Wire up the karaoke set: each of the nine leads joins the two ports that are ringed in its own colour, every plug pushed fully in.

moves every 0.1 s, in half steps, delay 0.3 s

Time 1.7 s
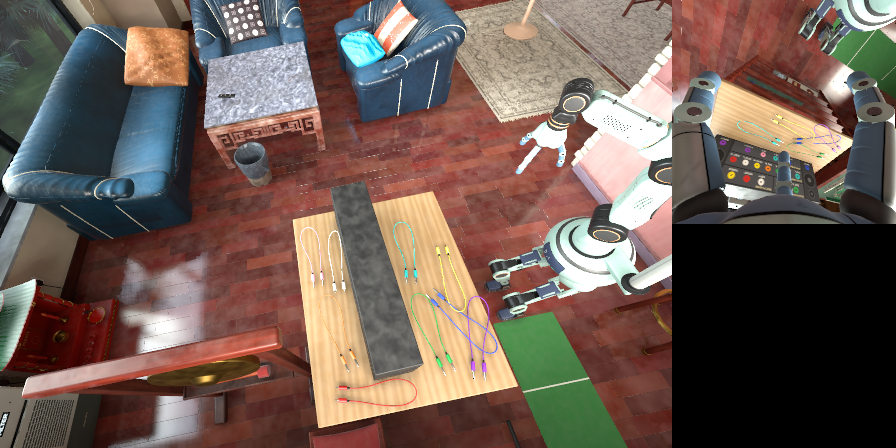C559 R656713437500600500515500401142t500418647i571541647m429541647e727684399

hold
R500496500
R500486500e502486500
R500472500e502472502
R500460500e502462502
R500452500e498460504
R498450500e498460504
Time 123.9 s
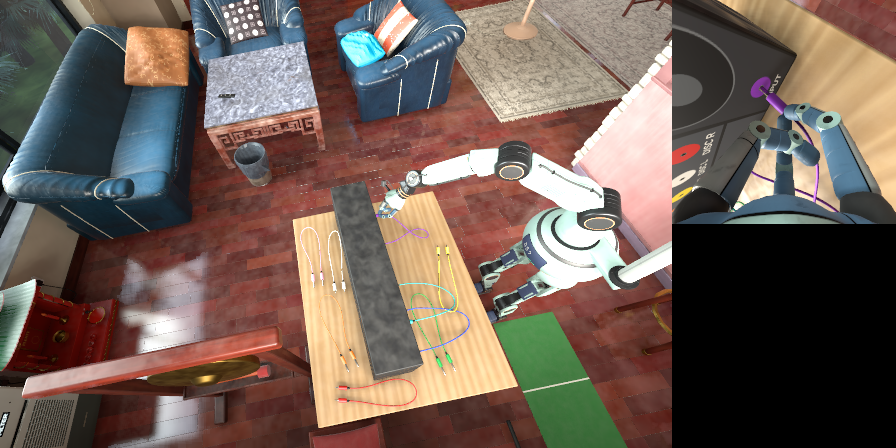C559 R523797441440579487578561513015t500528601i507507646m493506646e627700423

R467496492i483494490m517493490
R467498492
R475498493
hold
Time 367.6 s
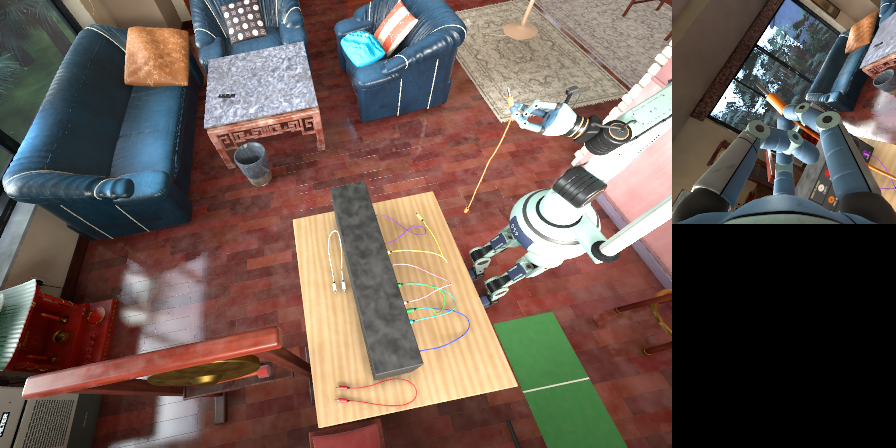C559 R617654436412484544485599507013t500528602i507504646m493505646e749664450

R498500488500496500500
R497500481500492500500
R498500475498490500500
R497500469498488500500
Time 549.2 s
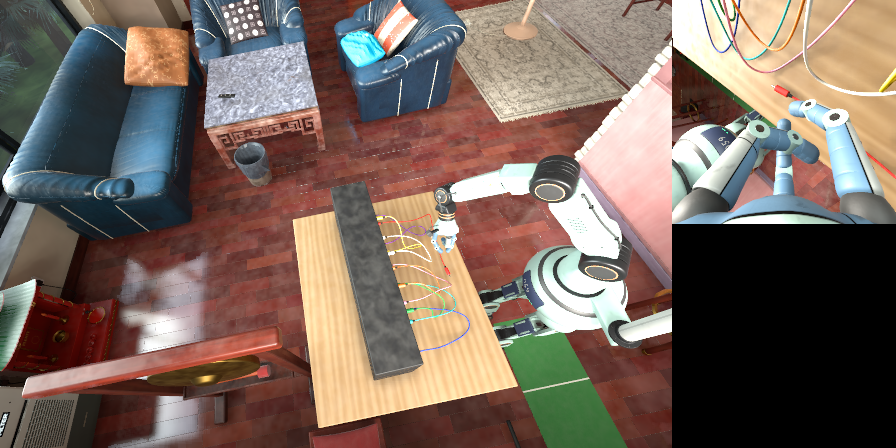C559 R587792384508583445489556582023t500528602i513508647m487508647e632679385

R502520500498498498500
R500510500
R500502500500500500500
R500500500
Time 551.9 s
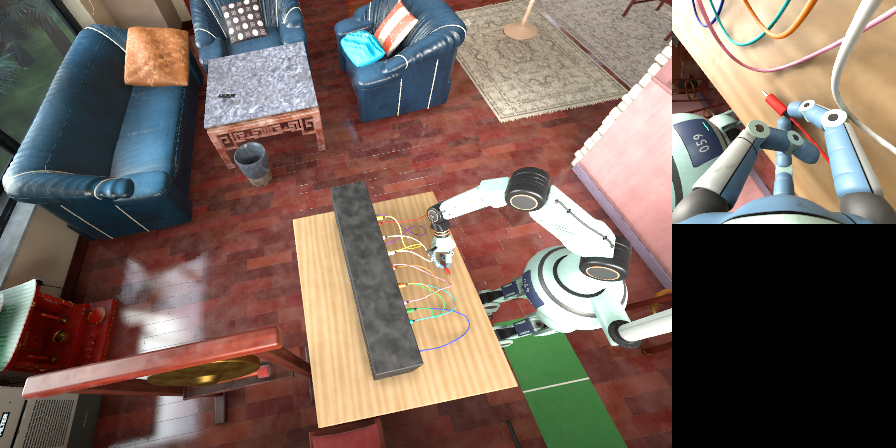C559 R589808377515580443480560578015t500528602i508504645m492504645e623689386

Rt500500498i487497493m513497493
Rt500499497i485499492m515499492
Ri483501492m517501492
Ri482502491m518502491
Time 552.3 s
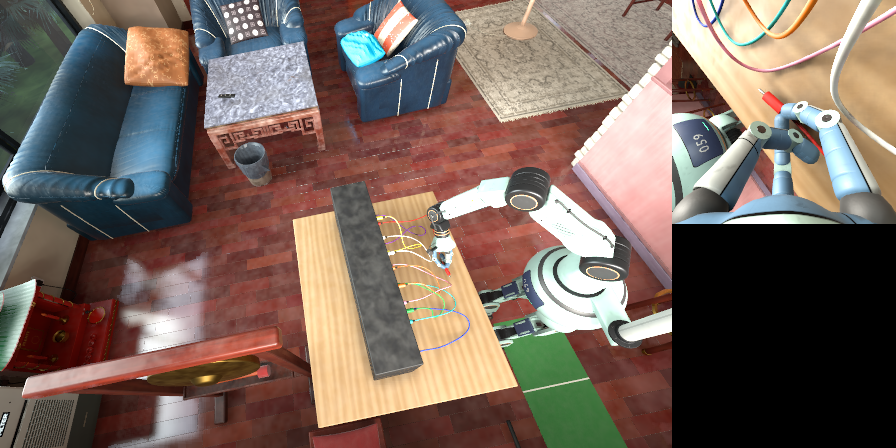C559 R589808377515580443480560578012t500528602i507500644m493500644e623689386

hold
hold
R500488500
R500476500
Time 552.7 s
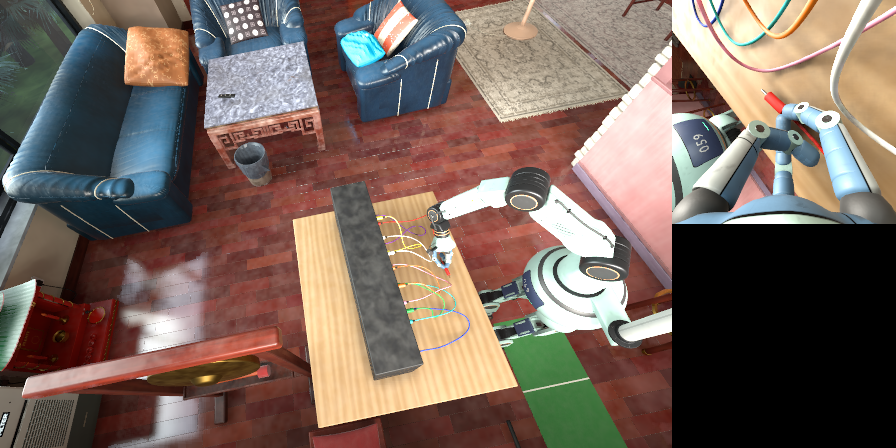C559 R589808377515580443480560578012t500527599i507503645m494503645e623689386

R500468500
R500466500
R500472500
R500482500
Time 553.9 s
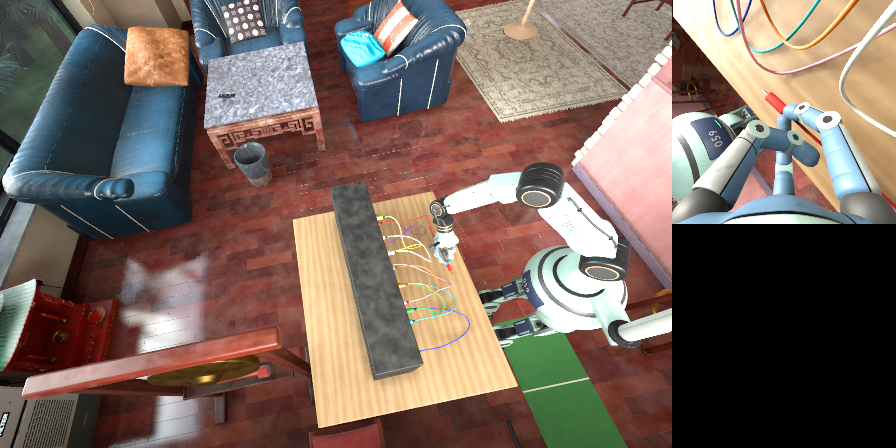C559 R589795377512582444483558580012t500527599i507504645m494504645e630679383

R492416512518552501500
R481416519516556503500
R469416523514556508500
R455422528510558510500
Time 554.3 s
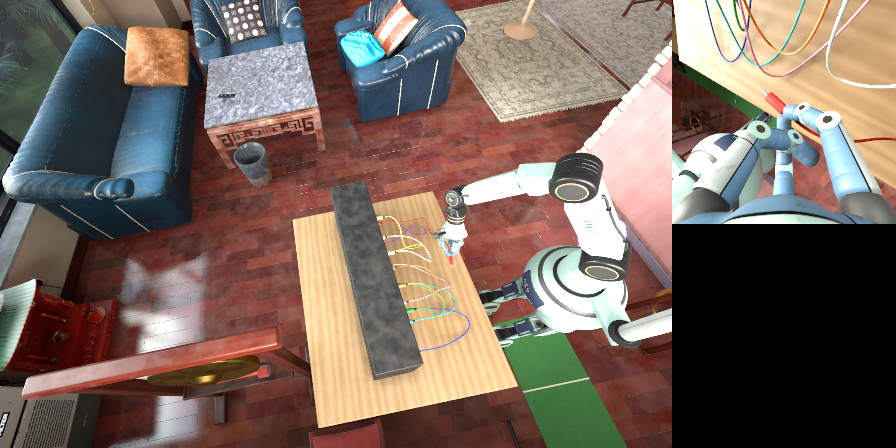C559 R588778380494588454513547587012t500527599i507504645m494504645e645664375

R443430530506560510500
R429442532502558510500
R419454531498558512500
R409468529494558510500
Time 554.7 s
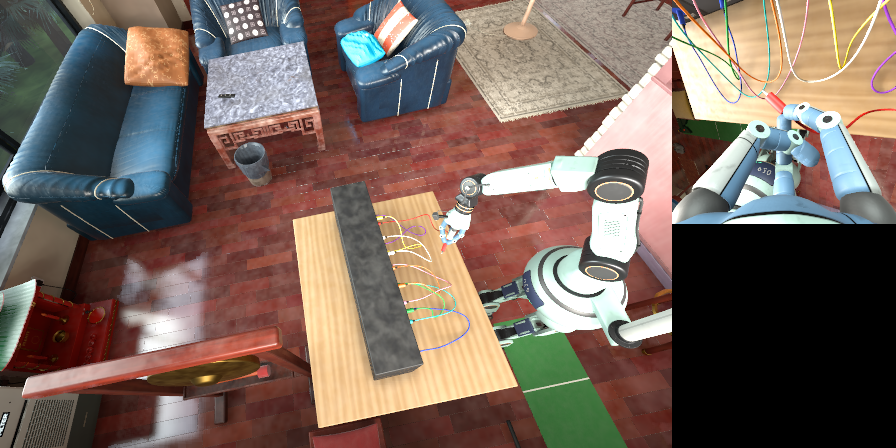C559 R579760386471590469548542577012t500527599i507504645m494504645e657656368

R405480525490556510500
R401496517484554511500
R400506511482550509500
R414514505484540507500
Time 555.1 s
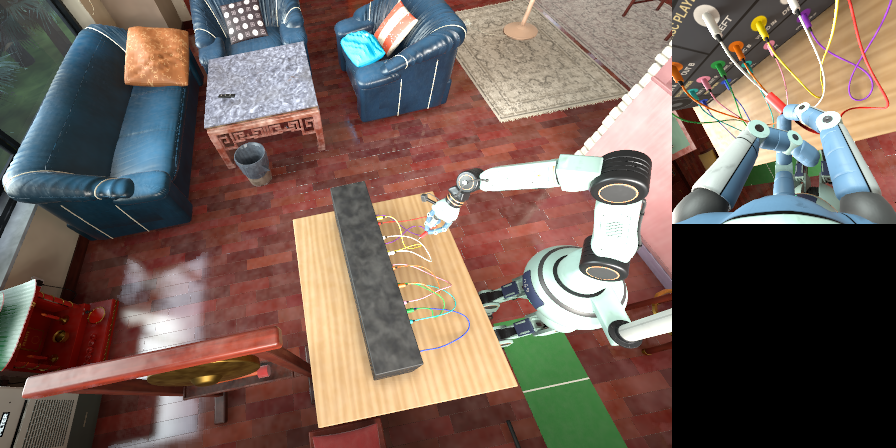C559 R559752393453586482572549549012t500527599i507504645m494504645e654657368

R434518496488530506500
R456516495492516504500
R472512495496506502500
R482508497
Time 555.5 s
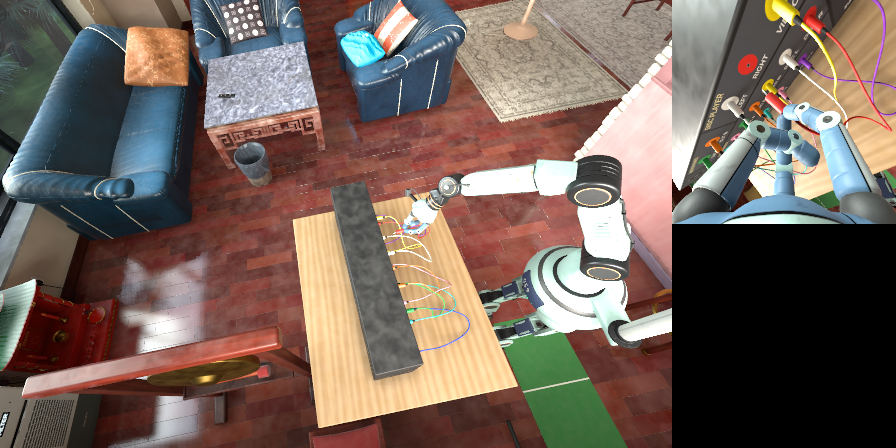C559 R540754395444582488580557518012t500527599i507504645m494504645e644663370

R492504498500500502500
hold
R500500500
hold
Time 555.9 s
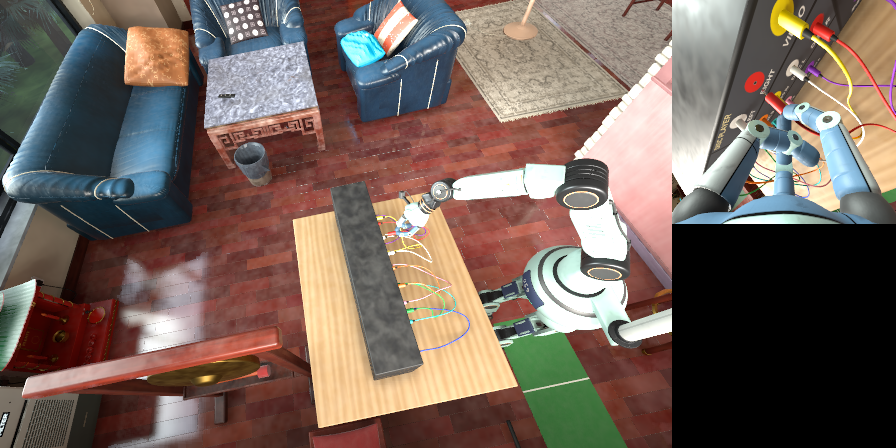C559 R535756394443581488580558515012t500527599i507504645m494504645e641665370

hold
R490502498500502500500
R482502497
R484502495
R488500496
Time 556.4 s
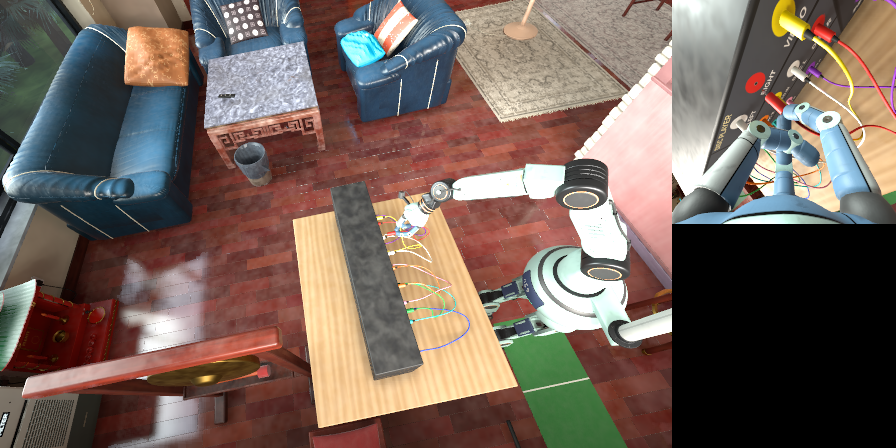C559 R535756394443581488580559515012t500527599i507504645m494504645e641666370

R488498496
R488500496
R492500498
R494500500t500501503m515498492
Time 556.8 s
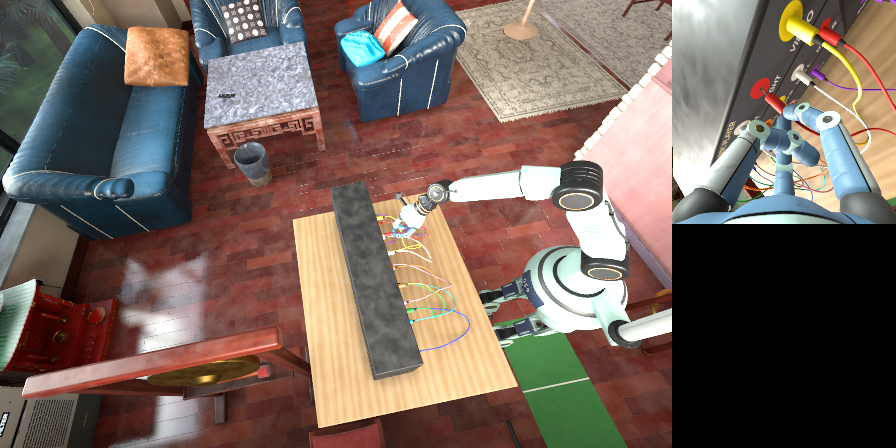C559 R532756393443581489580559514012t500527599i507504645m494504645e639667370

Rt500501502m515497492
Rt500500499i482496489m515496491
hold
hold
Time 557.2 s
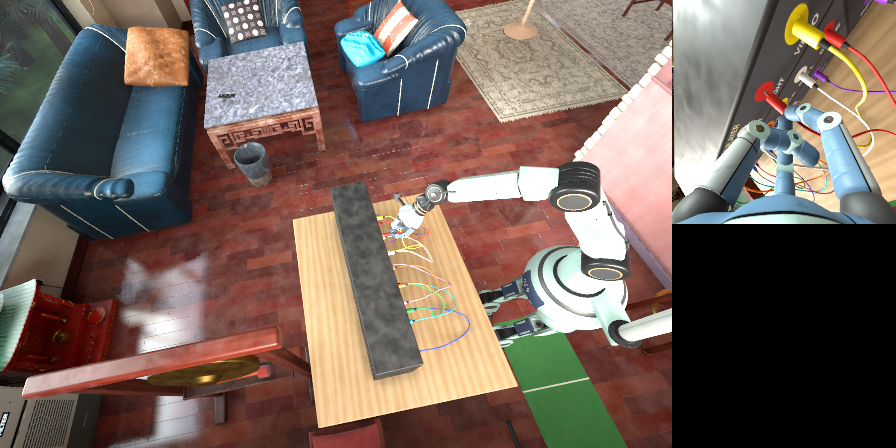C559 R531756393443581488580558514014t500528601i506506646m493506646e638668371

Rm512496493
hold
hold
R490498498t500501503
R482496497
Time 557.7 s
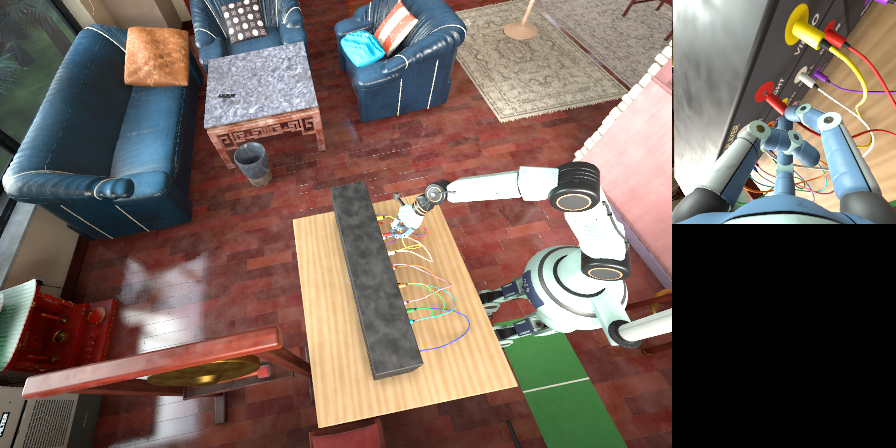C559 R530756393443581488580558514015t500528599i506507646m493506646e638668371

R476496495
R474496495t500500501i484493490m514494492
R474498495500500502500i485490489m515491491
R474500495i484490489m514491492
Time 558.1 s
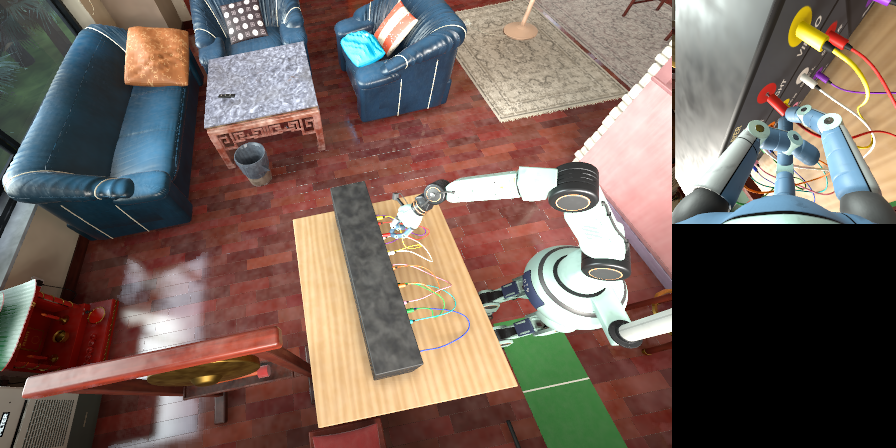C559 R529755392443581488580558514018t500528602i505509646m492509647e637669371

hold
hold
hold
Ri502501500m495489498
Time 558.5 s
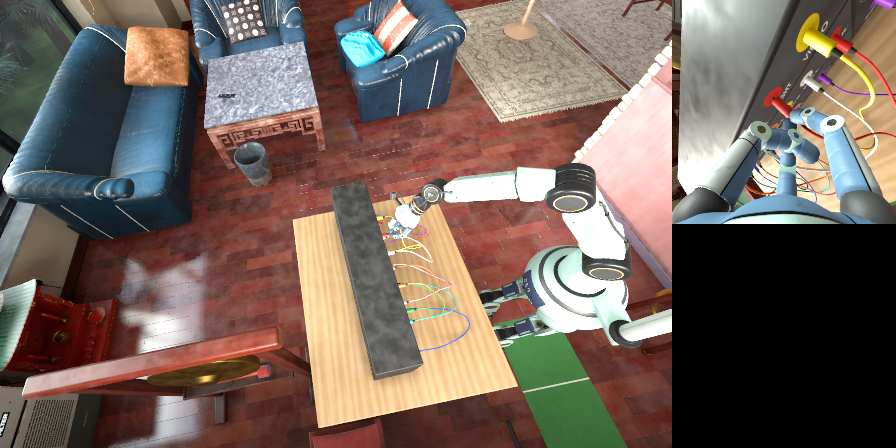C559 R527754392443582488580558515025t500528602i505515646m491515648e636670371

Ri504502500m491483496
Ri505502500m492482495
Ri503498500m496493498
Ri502494501m502505502
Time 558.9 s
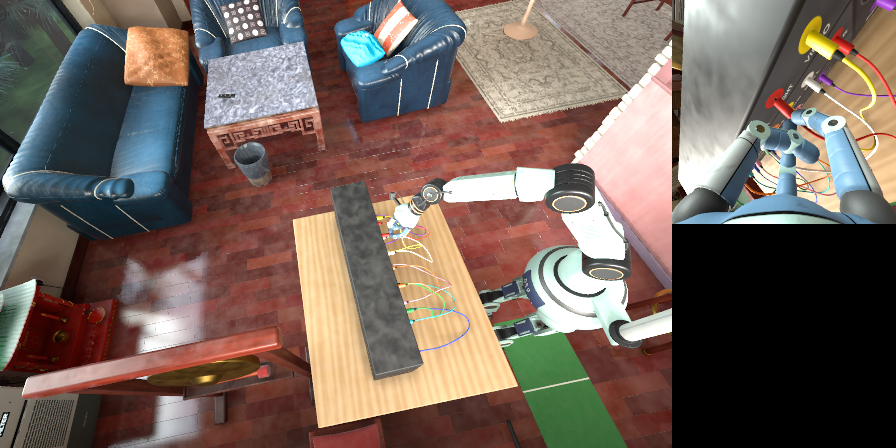C559 R526754392443581489580558515026t500528602i507519646m486506646e635670371

Ri500490502m504509503
Ri494490500
Ri490493499m502504501
Ri486498496
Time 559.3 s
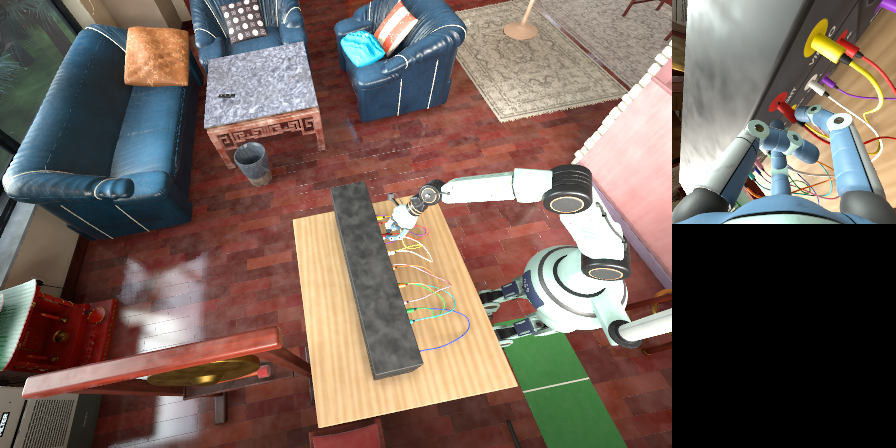C559 R525755392443581489580559514026t500528602i511515647m484504646e635670371

Ri484504494
Ri484509491
Ri489512493m502500500
Ri494513494m504499499
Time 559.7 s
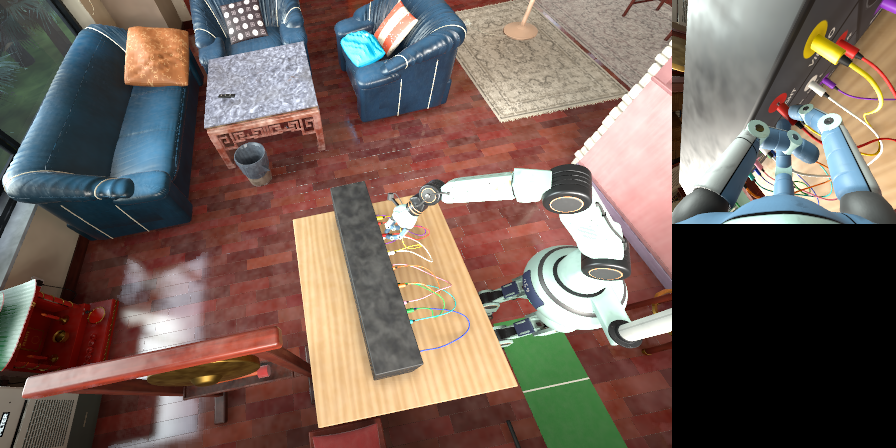C559 R525755392442581489580559514023t500528602i507511648m486508647e635670371

Ri496511494m506499498
R508504496m507499497
R520512497i494507497m508499497
R528518499i492503500m507499497
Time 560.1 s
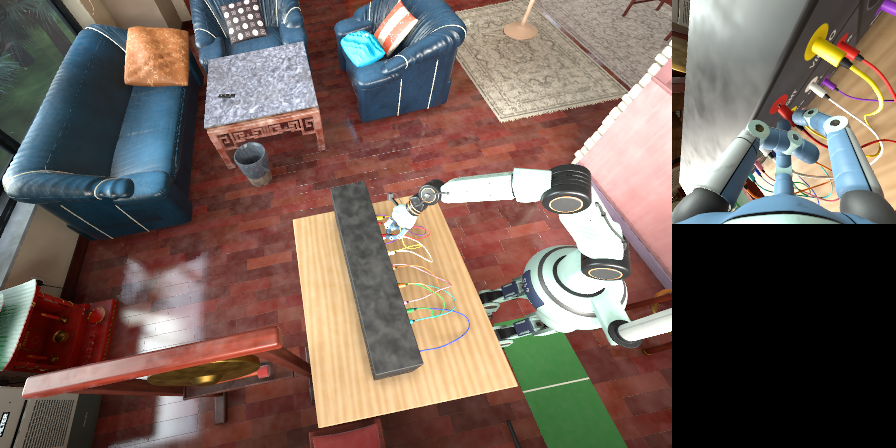C559 R524754392442581489579559515027t500528602i506520644m486508647e635670371

R524516501
R518514501i501487504m497504502
Ri504483503m493506503
Ri504492503m489508504
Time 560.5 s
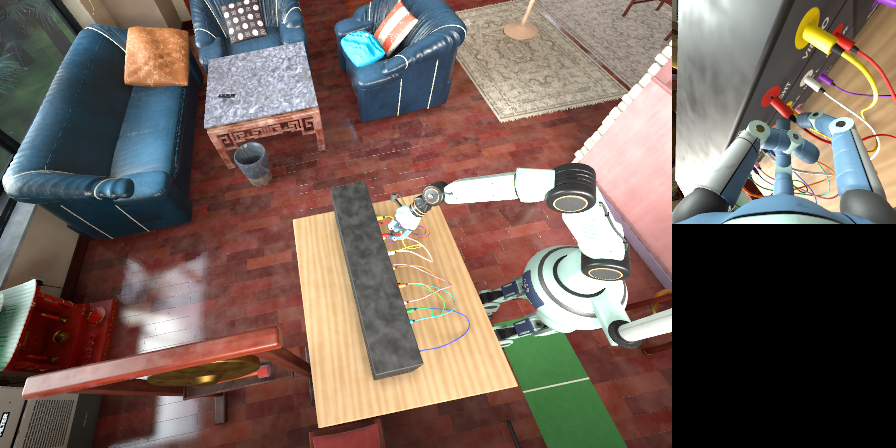C559 R529757392442581489579559514025t500528602i504521645m490505645e637668370

Ri503499502m495503502
Ri499509499m501498500
Ri498512497m502498499
Ri498495498m511493498
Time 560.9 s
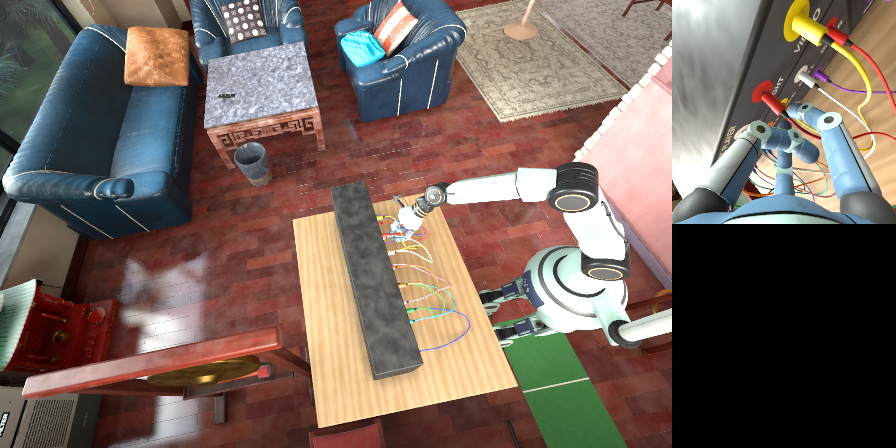C559 R530758392442581488580559514026t500528602i509509649m482512648e637668370

Ri499489499
Ri499488500
Ri498492499
Ri497491498
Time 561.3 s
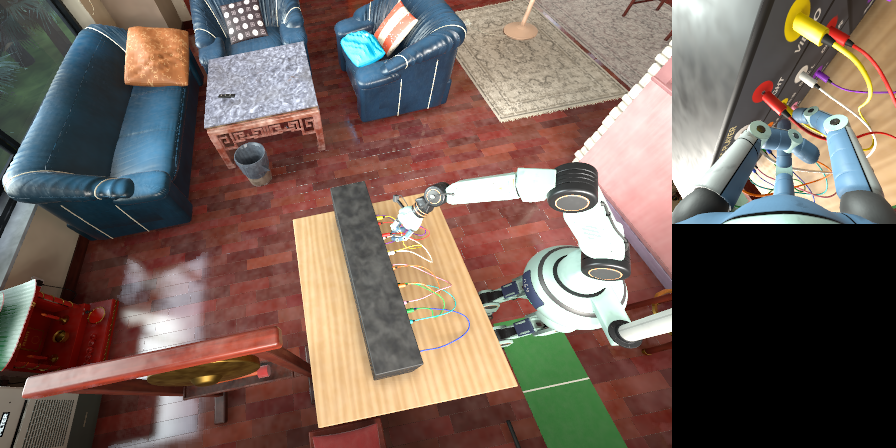C559 R530758392442581488580559514020t500528602i508510647m490506647e637668370

Ri495489497m502498499
Ri494489496m503498499
Ri492491495m504497499
Ri492493494m504498499
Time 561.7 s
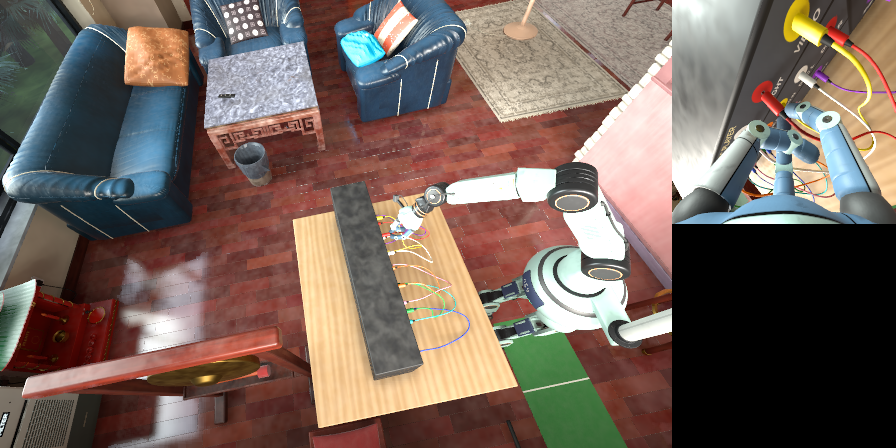C559 R530758392442581488580559514015t500528602i509503648m492504647e637668370

R498498498t500500499i491496493m504499498
Ri491498493m505500498
Ri491500493m504500497
Rt500500501i492501494m504500497
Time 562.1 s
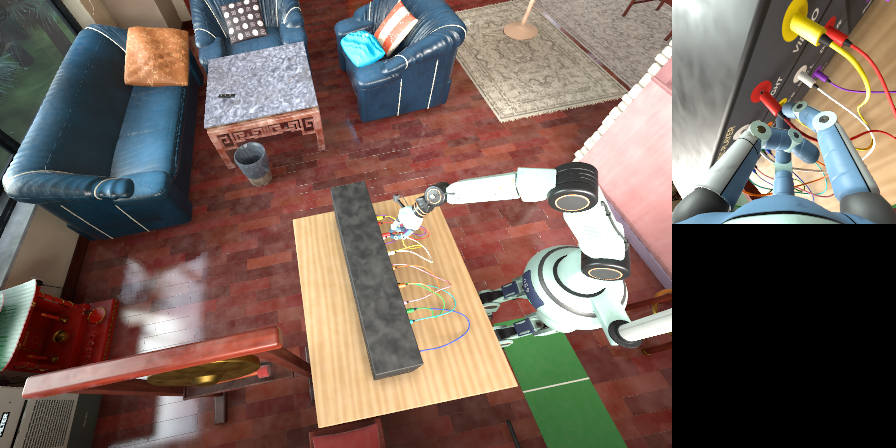C559 R530758392442581488580559514013t500528602i507502647m493503647e637668371

R498496498
R492496498
R488494498
R484494499
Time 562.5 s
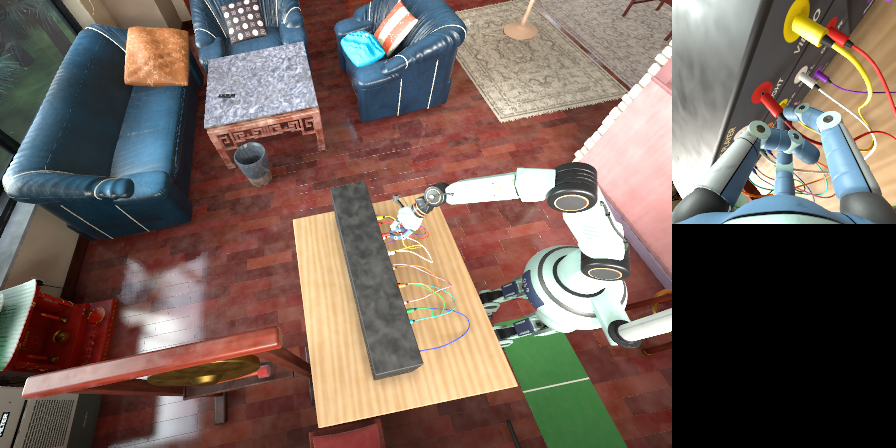C559 R530758392442581488580559514014t500528602i506505644m494506646e637668371

R482496499i502493503m499492500
R478496497i500485501m498486500
R478498497t500500499i499477498m499479498
R480500497i497476496m503475495
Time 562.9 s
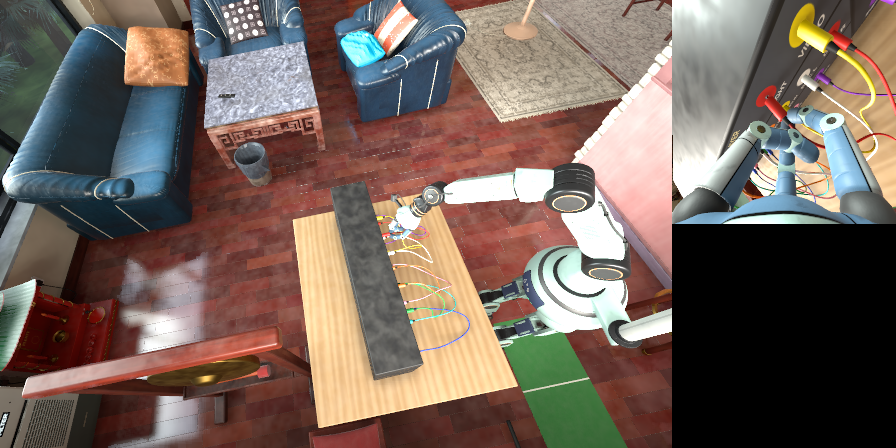C559 R528757392443581488580558514019t500528603i505510645m493511647e636670371

R492498498i491483493m511479489
R500500500i490500495m515493489
Rt500500501i495516499m508509497
Ri498520501m501516504
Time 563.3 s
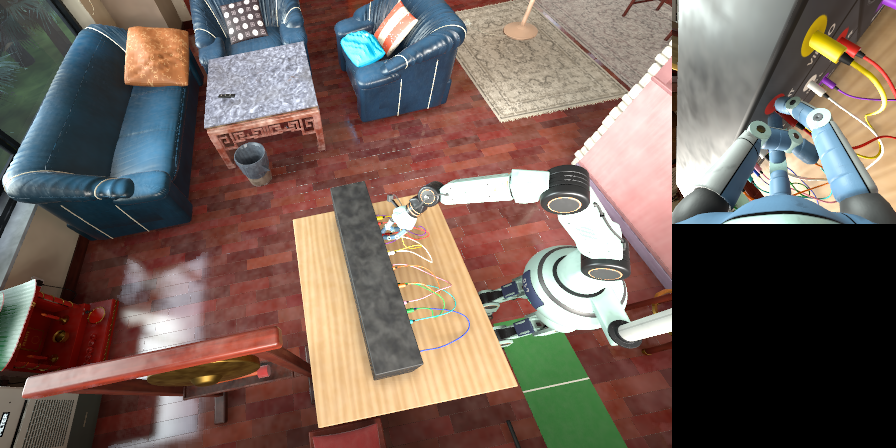C559 R525757392442581488580559514022t500528602i508488646m492488644e634671371

Ri499514502m498515505
Ri497512500m495516506
Ri507509499m485511507
Ri510507499m480510507
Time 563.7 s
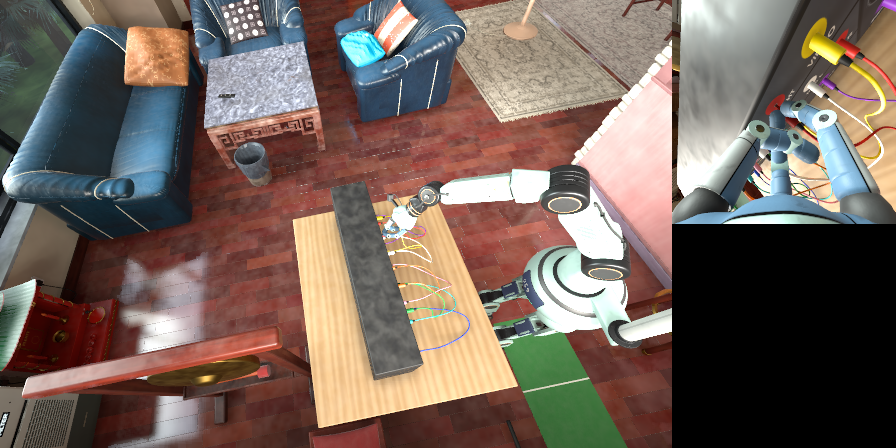C559 R524756392442581489579559514013t500528603i508503647m497495642e634671371

Rt500500499i513502499m476508508
Ri506497500m473509509
Ri500496501m474512507
Rt500500501i495497501m501504500
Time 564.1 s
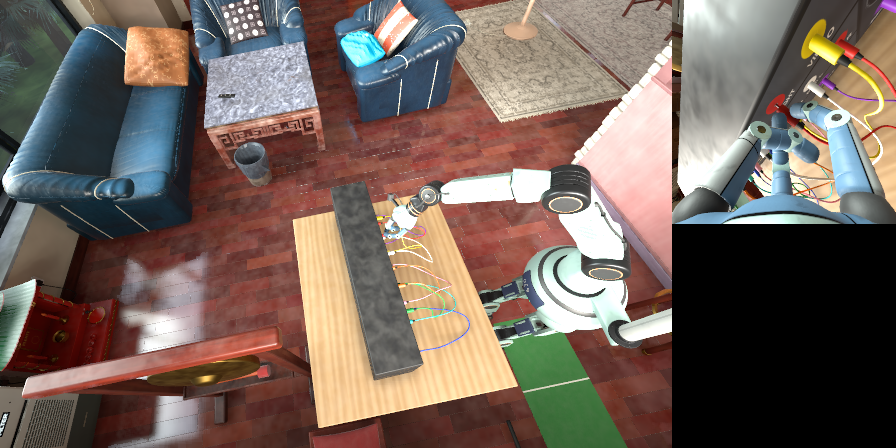C559 R525756392442581489579559514024t500528602i516510646m488498645e634671371

Rt500500501i495499501m514501497
Ri496500500m518499496
Ri498501500m512500496
hold
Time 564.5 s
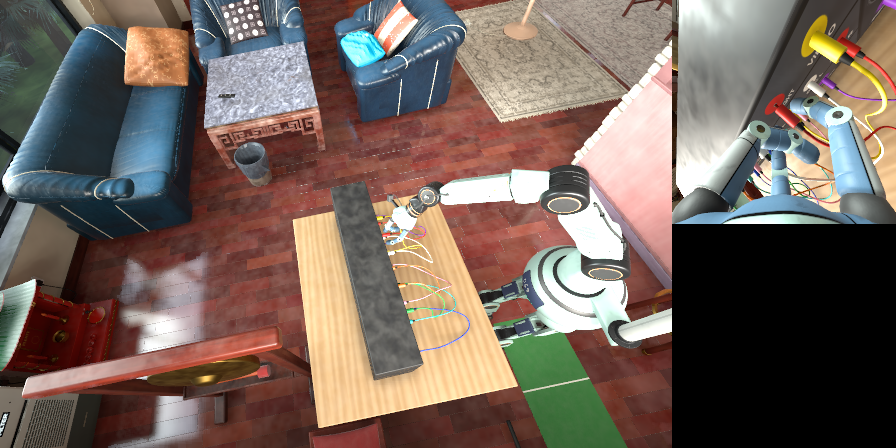C559 R525757392442581488580559514032t500528603i516507647m475508651e634671371

hold
Rm502500499
Ri499501499m503500499
R504500500i498501499
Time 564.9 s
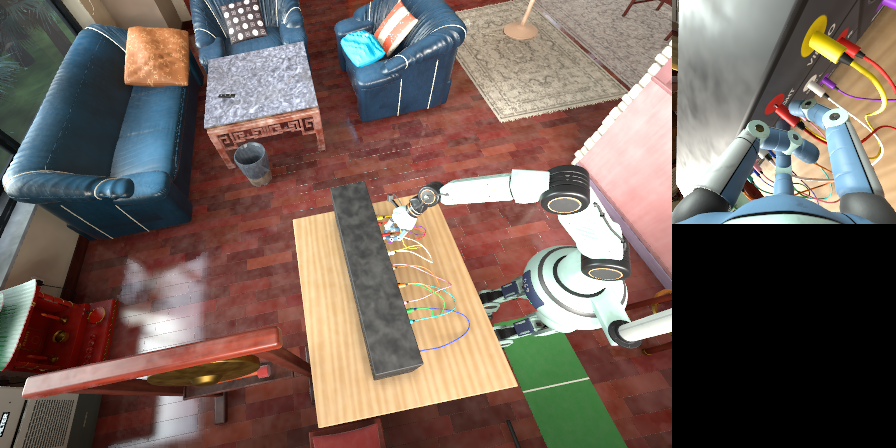C559 R525757392442581488580559514024t500528603i514507647m486508647e634671371

R518504503m504500499
R528508507i497501499
R526508505
R518506503
Ri500499500m499500500
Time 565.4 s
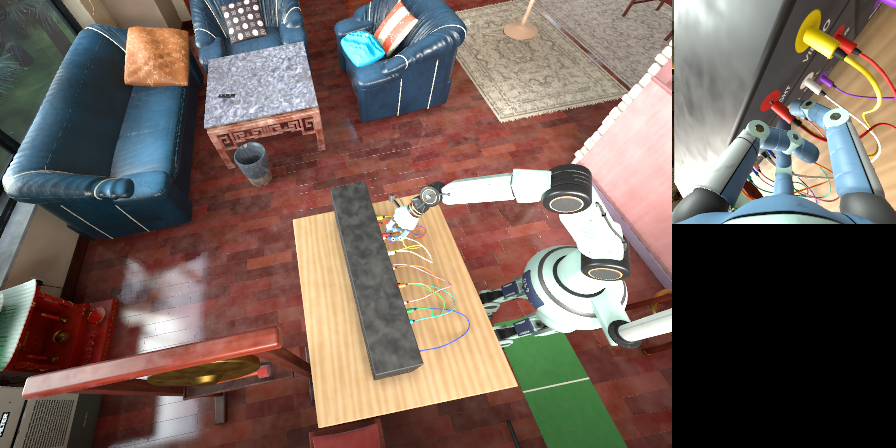C559 R528758392442581488579559514023t500528603i514508647m487507647e636669371

Ri501499501
Ri502499501m498500501
hold
Ri494496500m505496500
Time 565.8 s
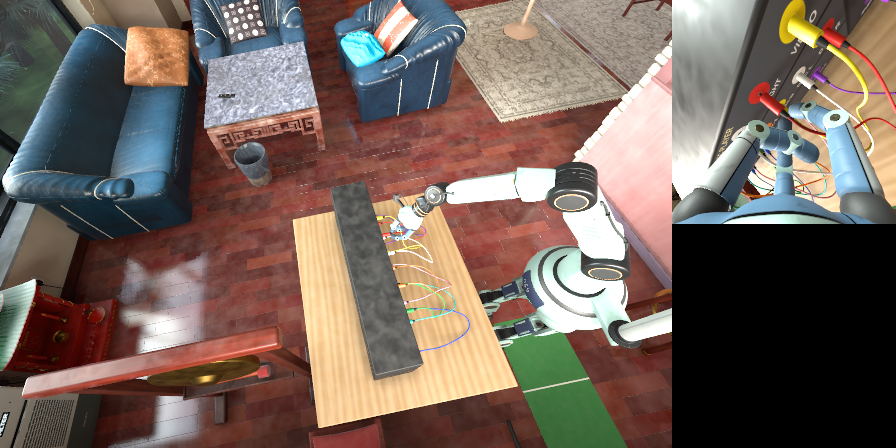C559 R530758393442581488580559514022t500528603i512508646m488508646e637668371

hold
hold
Ri496498499m504498500
Ri494497498m506497499
Ri492496497m508497498
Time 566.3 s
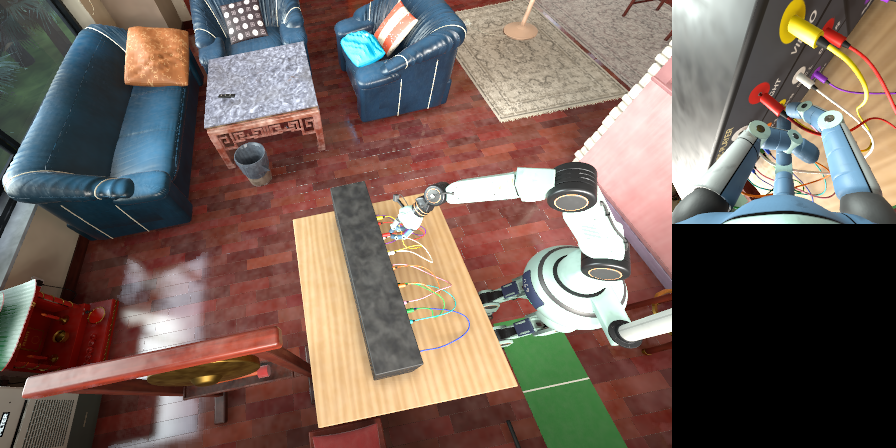C559 R530758393442581488580559514017t500528603i509505648m490505647e637668371

Ri490495496m509496496
Ri488494494m511496494
R498500500t500500499i487494492m512496492
Ri486494491m511497492
hold
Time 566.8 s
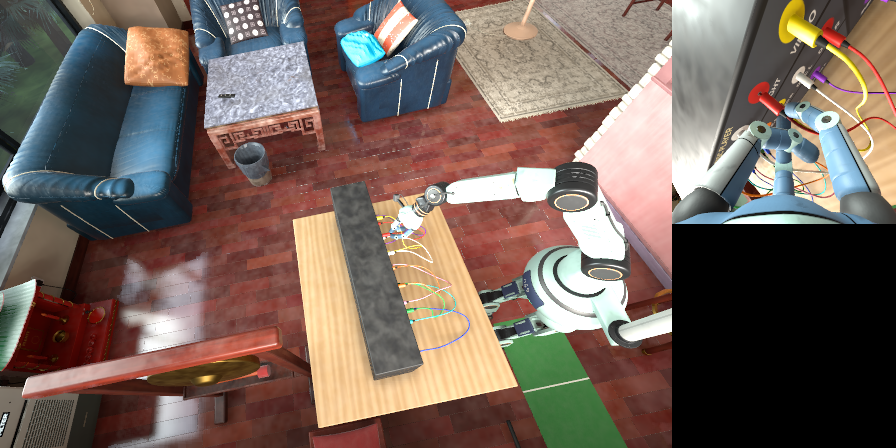C559 R531758393442581488580559514016t500528603i509504648m491504648e637668371

hold
hold
R492498498
R486496496
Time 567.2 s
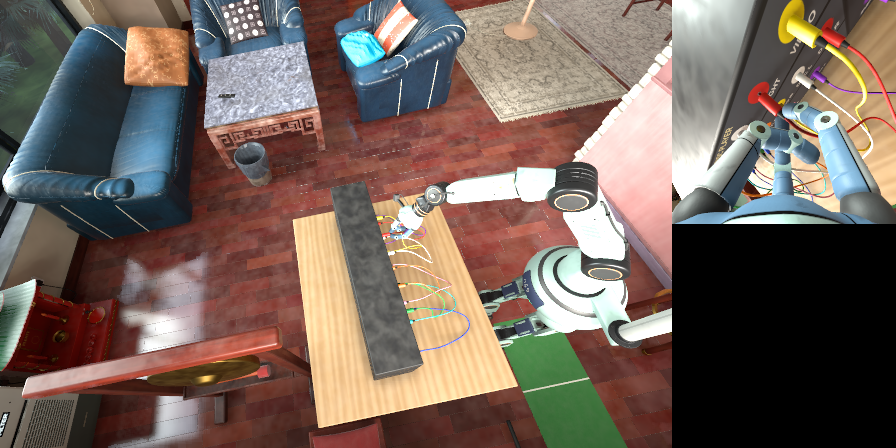C559 R531758393442581488580559514014t500528602i507502646m491502646e637668371

R482496495
R478496495t500500501i500500501m503500501
R476496495i501499501m504498501
R476496495t500500499i502495500m506494500
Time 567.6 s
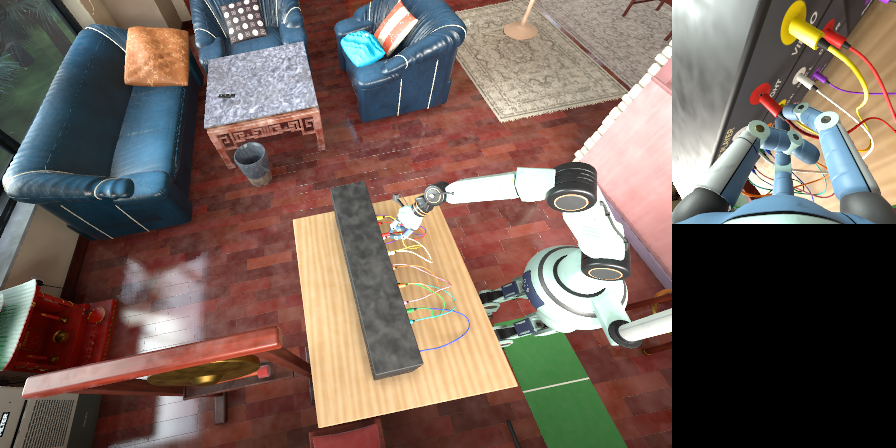C559 R530758393442581488580559514015t500528602i507504646m491505646e636669371

R480498495i500488498m508487497
R482498495t500499500i497480494m508478493
Rt500500501i495477492m507475490
hold
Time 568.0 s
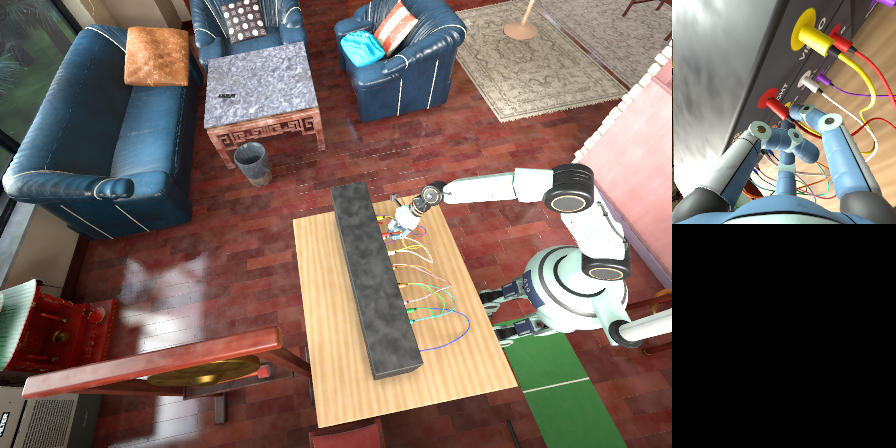C559 R527757392443581488580558514023t500528602i510512649m493513649e635670371

hold
hold
hold
hold
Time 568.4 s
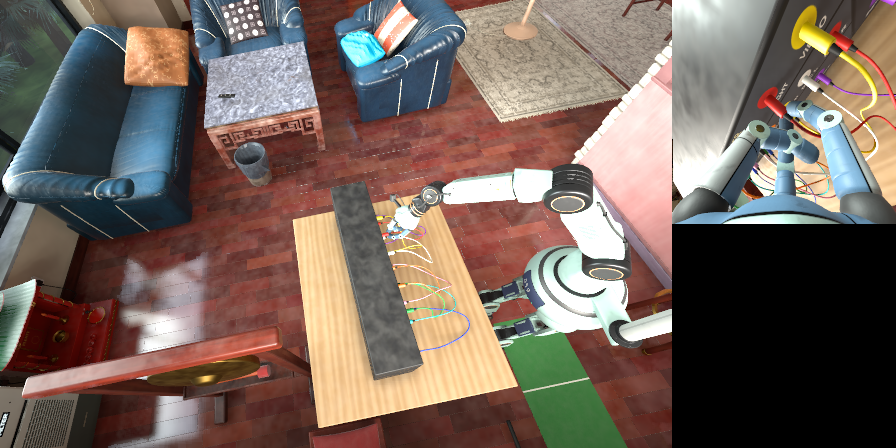C559 R528757392443582488580558514017t500528602i511504648m493506648e635670371

Ri502502500m492505500
Rt500500499i503504500m489506499
Ri502514501m487502499
R494502498i501514501m490497498
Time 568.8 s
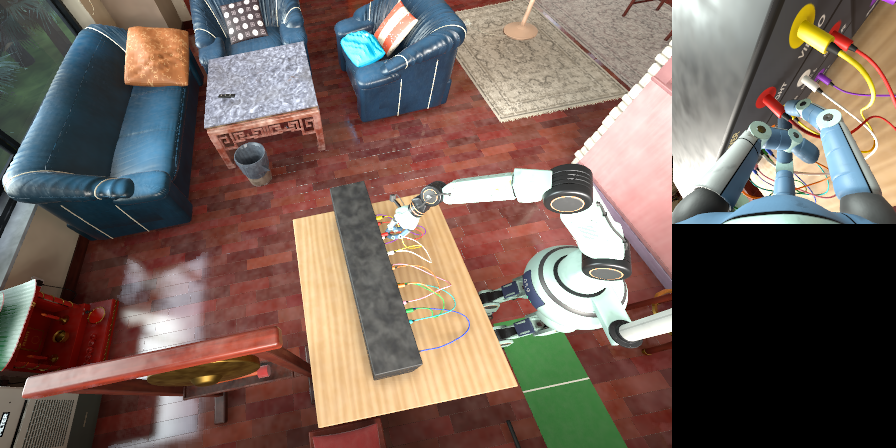C559 R527757392443582488580558514019t500528602i514498647m493507648e635670371

Rt500500501i499510501m500497501
Ri498499500m506497501
Ri499493500
Ri499493499m505499499
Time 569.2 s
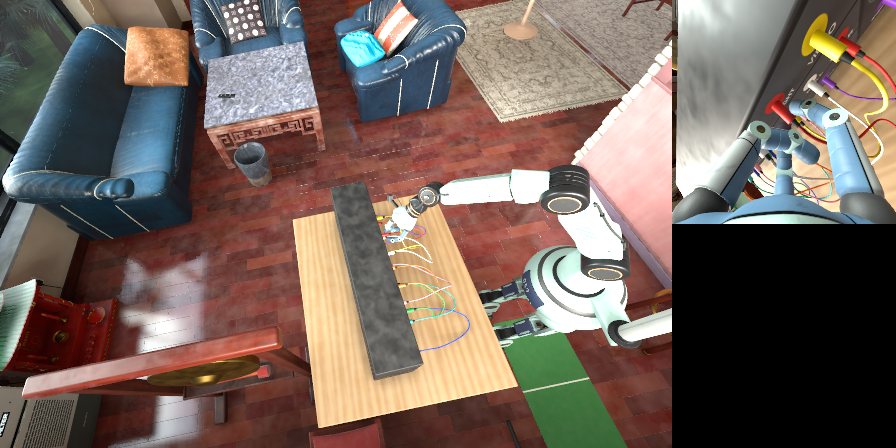C559 R525757392442581488580559514031t500528601i514512648m480510647e634671371

Ri499492498
Ri498492497m502500499
Ri497492496m503499499
Ri496496497m504499499
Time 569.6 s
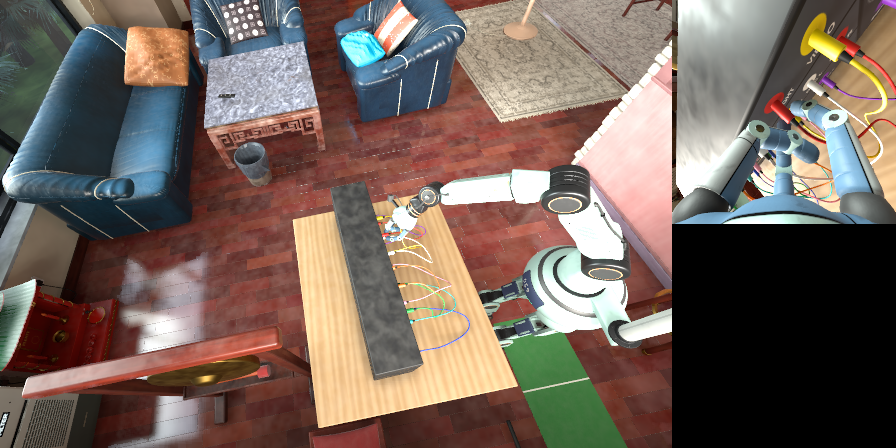C559 R525757392442581488580559514025t500528603i514508648m486508648e634671371

R504498502i496501498m505499498
R524490507502500498500i496507500m506499498
R551480518502500494500i497513502m507499498
R583474537504496490500i498516503
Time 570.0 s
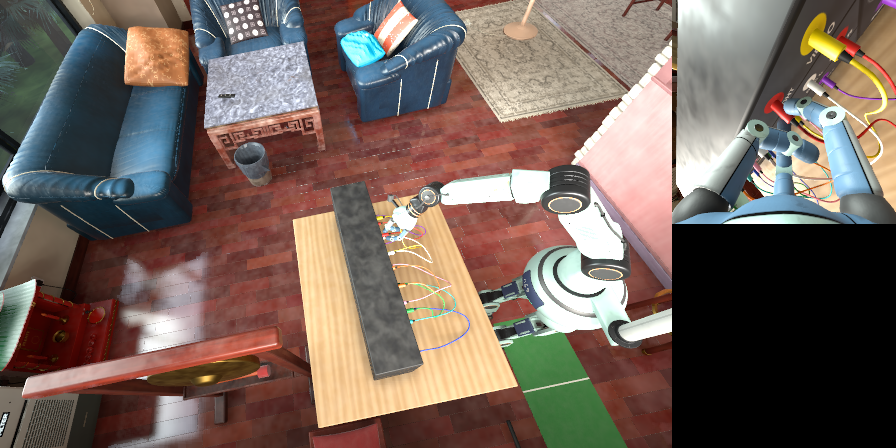C559 R525757392442581488580559514022t500528603i513501645m487508648e635670371

R602474557505494484500i503504502m498500500
R607480572505496482500i504496501m495501501
R603488583505496482500t500500499i503493499
R597494591505498480500
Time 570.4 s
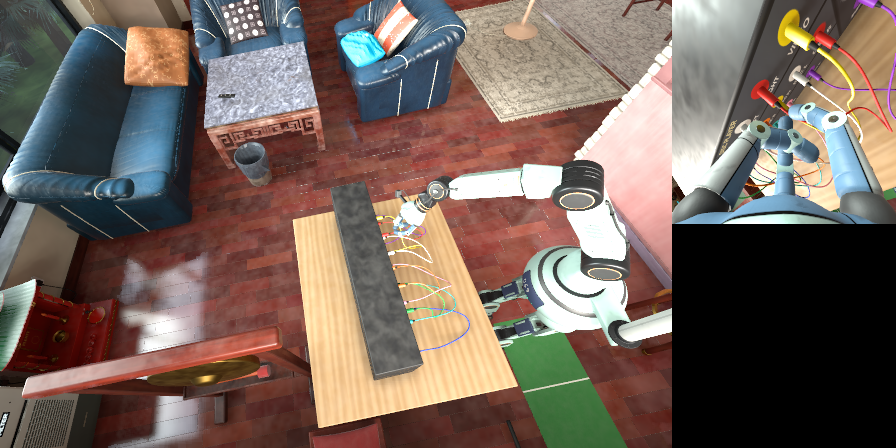C559 R539753398447584489582554517021t500528603i509514647m493507646e644663371

R589498593503500480500m498500500
R573502582501500484500t500500501
R556506568502502486500t500500501
R538506549502504490500
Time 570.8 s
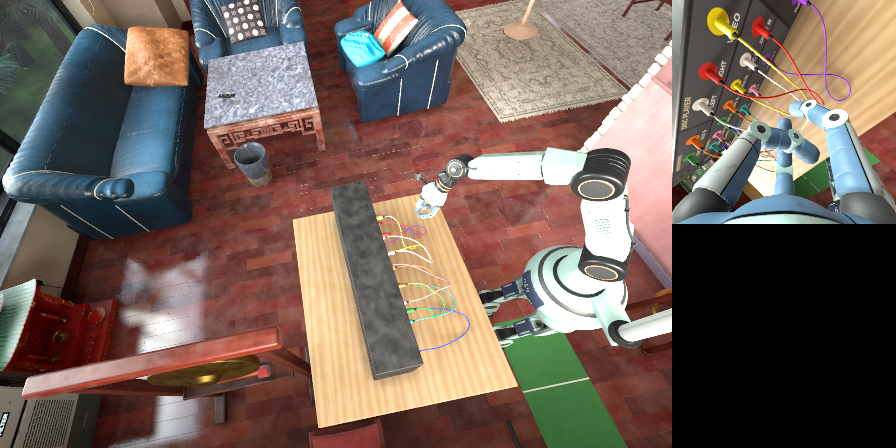C559 R561750416459591492588542520023t500528602i513508647m488508647e652660376

R523502529502504496500
R512502514
R504500506
hold
